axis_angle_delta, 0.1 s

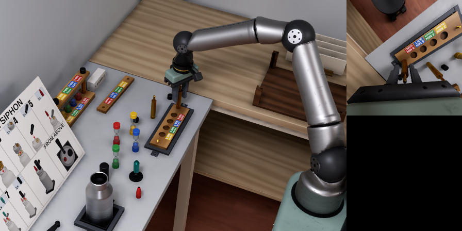R 578 -169 75, 0 0 -100, 50 87 -1, 28. Camera 126 1301 1354, 23 -71 -67, -93 -37 8

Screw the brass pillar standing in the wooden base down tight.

position: 0.1 0.1 0.0; rotation: 0.01 0.00 1.00 19.8
